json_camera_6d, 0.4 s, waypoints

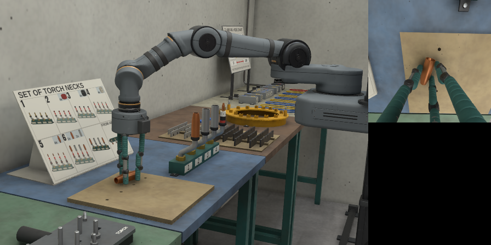R -164 159 1435, -3 98 21, 94 -4 33, 39. Base. Camera 475, 3 -98 -21
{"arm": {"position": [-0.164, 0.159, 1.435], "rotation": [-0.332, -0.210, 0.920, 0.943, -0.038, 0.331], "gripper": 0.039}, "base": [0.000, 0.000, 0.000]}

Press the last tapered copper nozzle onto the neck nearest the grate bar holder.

{"arm": {"position": [-0.164, 0.156, 1.435], "rotation": [-0.334, -0.210, 0.919, 0.942, -0.039, 0.334], "gripper": 0.001}, "base": [0.000, 0.000, 0.000]}
